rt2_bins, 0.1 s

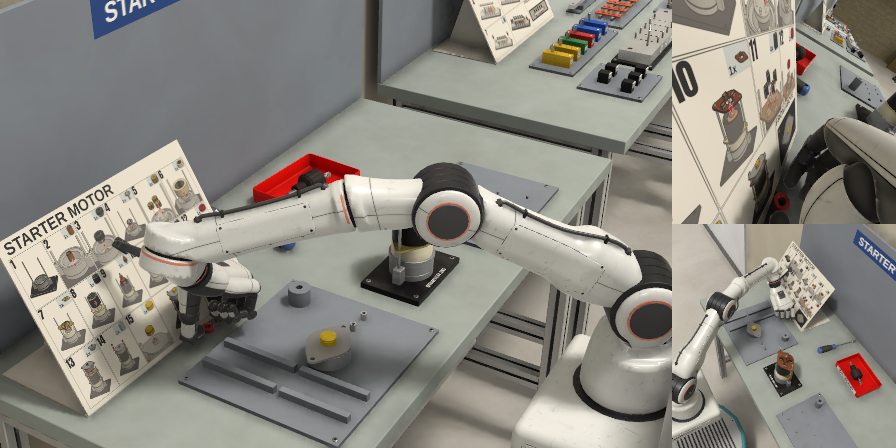R 723 244 3, 13 -1 -99, -3 -100 0, 16, tips 24 40 154, 24 93 156, 9 61 106, -14 57 94, -30 55 85. Base. Camera -232 1410 1109, 44 -74 -51, -86 -52 0

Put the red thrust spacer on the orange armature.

0 128 128 127 128 128 128 224 128 128 128 128 128 128 128 128 128 128 128 128 128 128 128 128 128 128
